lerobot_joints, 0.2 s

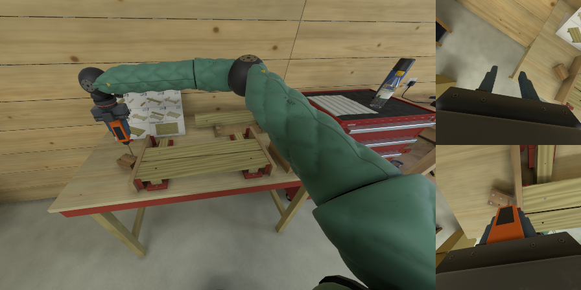R joints 101 -3 -95 80 -79 86 78, 716 319 196, 1 0 -100, 7 -100 0, 42. L joints 92 109 -72 130 -99 81 41, 499 661 303, 51 18 -84, 34 -94 1, 46. Torso joints 602. Base. Head -9 39. Camera 143 -5 552, 76 -12 -63, -16 -99 1
{"right_j1.pos": 101.3, "right_j2.pos": -3.1, "right_j3.pos": -95.1, "right_j4.pos": 79.6, "right_j5.pos": -78.8, "right_j6.pos": 85.9, "right_j7.pos": 77.5, "right_grip.pos": 38, "left_j1.pos": 92.1, "left_j2.pos": 108.6, "left_j3.pos": -71.5, "left_j4.pos": 129.5, "left_j5.pos": -99.0, "left_j6.pos": 80.9, "left_j7.pos": 40.9, "left_grip.pos": 42, "t1.pos": 601.7, "forward.pos": 0.0, "left.pos": 0.0, "turn_left.pos": 0.0, "pan.pos": -8.9, "tilt.pos": 39.0}

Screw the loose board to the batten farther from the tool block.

{"right_j1.pos": 101.1, "right_j2.pos": -3.0, "right_j3.pos": -95.3, "right_j4.pos": 79.7, "right_j5.pos": -79.0, "right_j6.pos": 85.7, "right_j7.pos": 77.6, "right_grip.pos": 29, "left_j1.pos": 92.1, "left_j2.pos": 108.6, "left_j3.pos": -71.5, "left_j4.pos": 129.5, "left_j5.pos": -98.9, "left_j6.pos": 81.0, "left_j7.pos": 40.9, "left_grip.pos": 42, "t1.pos": 601.5, "forward.pos": 0.0, "left.pos": 0.0, "turn_left.pos": 0.0, "pan.pos": -8.9, "tilt.pos": 39.0}
